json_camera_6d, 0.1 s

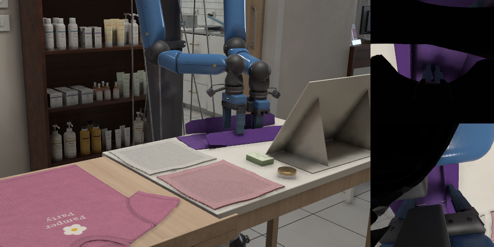R 173 14 1696, 0 97 23, 42 21 -88, 81. L 264 28 1755, -2 97 26, -37 -24 90, 9. Base. Camera 1272, 2 -97 -26
{"right": {"position": [0.173, 0.014, 1.696], "rotation": [0.908, -0.099, 0.408, 0.420, 0.211, -0.883], "gripper": 0.081}, "left": {"position": [0.264, 0.028, 1.755], "rotation": [-0.931, 0.078, -0.357, -0.365, -0.243, 0.898], "gripper": 0.009}, "base": [0.000, 0.000, 0.000]}

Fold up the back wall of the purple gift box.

{"right": {"position": [0.171, 0.025, 1.703], "rotation": [0.906, -0.096, 0.413, 0.424, 0.248, -0.871], "gripper": 0.080}, "left": {"position": [0.265, 0.040, 1.757], "rotation": [-0.930, 0.078, -0.359, -0.367, -0.248, 0.896], "gripper": 0.008}, "base": [0.000, 0.000, 0.000]}
